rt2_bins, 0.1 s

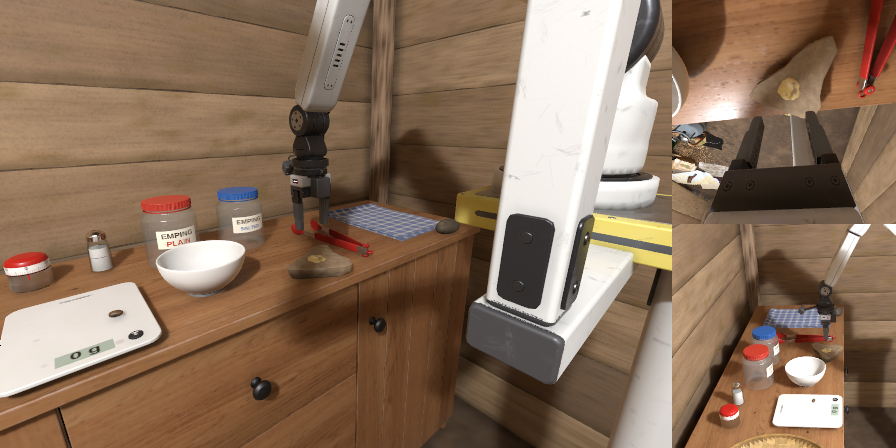R 514 29 109, 0 0 -100, 0 -100 0, 48. Camera 9 393 287, 73 -62 -29, -65 -76 -1

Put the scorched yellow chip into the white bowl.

0 129 127 117 128 128 128 75
